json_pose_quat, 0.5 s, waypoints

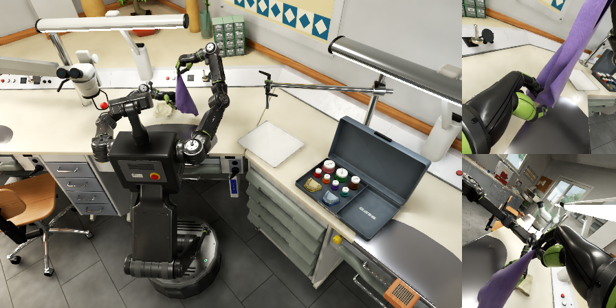R 537 -75 345, -9 50 -86, -14 85 51, 0, tips 17 55 118, 25 57 126, 5 44 119, -10 43 56, -22 42 51. L 521 -26 136, -56 -64 -52, -75 66 0, 25, tips 15 -27 124, 24 -67 125, 6 -67 125, -10 -40 66, -22 -39 60. Base. Camera -938 -536 1235, 69 10 -71, 8 -99 -6
{"right": {"position": [0.537, -0.075, 0.345], "rotation": [0.024, 0.077, -0.961, -0.263], "gripper": 0.000, "thumb": [0.017, 0.055, 0.118], "index": [0.025, 0.057, 0.126], "middle": [0.005, 0.044, 0.119], "ring": [-0.010, 0.043, 0.056], "little": [-0.022, 0.042, 0.051]}, "left": {"position": [0.521, -0.026, 0.136], "rotation": [0.446, 0.360, -0.794, 0.204], "gripper": 0.025, "thumb": [0.015, -0.027, 0.124], "index": [0.024, -0.067, 0.125], "middle": [0.006, -0.067, 0.125], "ring": [-0.010, -0.040, 0.066], "little": [-0.022, -0.039, 0.060]}, "base": [0.000, 0.000, 0.000]}

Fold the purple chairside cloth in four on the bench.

{"right": {"rotation": [0.024, 0.078, -0.961, -0.263], "thumb": [0.020, 0.073, 0.106], "index": [0.020, 0.039, 0.118], "middle": [0.005, 0.039, 0.117], "little": [-0.021, 0.041, 0.052]}, "left": {"position": [0.512, -0.035, 0.138], "rotation": [0.445, 0.361, -0.794, 0.202], "gripper": 0.009, "thumb": [0.016, -0.036, 0.122], "index": [0.023, -0.062, 0.125], "middle": [0.006, -0.062, 0.124], "ring": [-0.010, -0.040, 0.064], "little": [-0.021, -0.039, 0.059]}}
